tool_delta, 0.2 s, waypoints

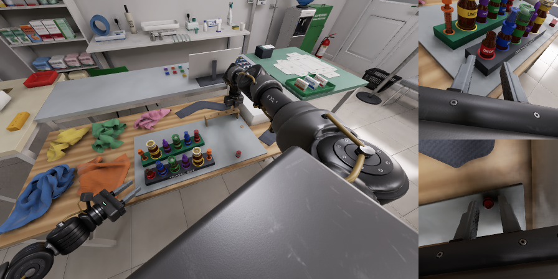R 148 603 725, -2 100 3, 94 0 34, 30. L -308 562 209, 50 31 81, 85 0 -52, 39. Base. Head -36 51. Camera 637, 0 78 63, 100 0 0

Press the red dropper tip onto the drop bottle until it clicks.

R500500500500500500470 L500500500500500500500 B500500500
